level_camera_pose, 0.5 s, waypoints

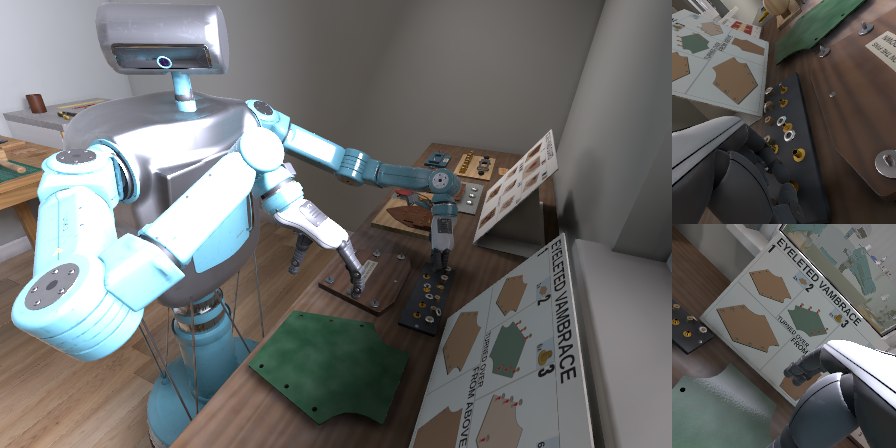R -15 366 473, 0 100 -1, 90 -1 -43, 96, tips 15 -12 123, 21 106 124, 4 106 125. L 262 552 753, 0 100 0, 8 0 100, 0, tips 18 -36 106, 19 -54 108, 7 -44 64. Base. Camera 569, 1 49 87, 100 -1 0
R496592368500600499590499457096t500500500i500500500m500500500 L565638438500600500508500600000t500500500i500500500m500500500 B500500500

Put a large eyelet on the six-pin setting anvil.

L554632442501600500498500600000t501496498i501504498m500499499
